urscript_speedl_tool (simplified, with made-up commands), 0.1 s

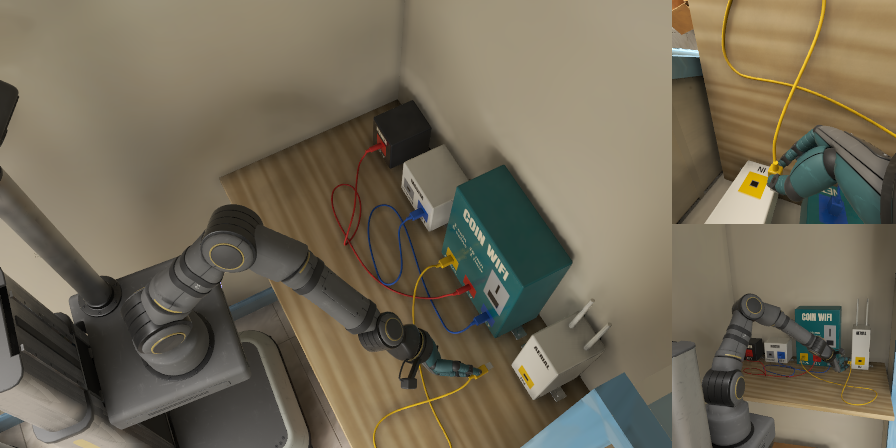R 207 1342 334, 98 8 -21, -6 99 8, 2, tips 13 29 104, 13 49 105, 6 38 53. Base. Camera 2254, -3 90 43, 100 4 0

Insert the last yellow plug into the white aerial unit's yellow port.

speedl(in_tool([-0.033, 0.041, 0.046, 0.11, 0.09, -0.09]), a=5)
rq_move(255)
set_thumb([0.000, 0.000, 0.000])
set_index([0.000, 0.000, 0.000])
set_middle([0.000, 0.000, 0.000])
set_base([0.000, 0.000, 0.00])
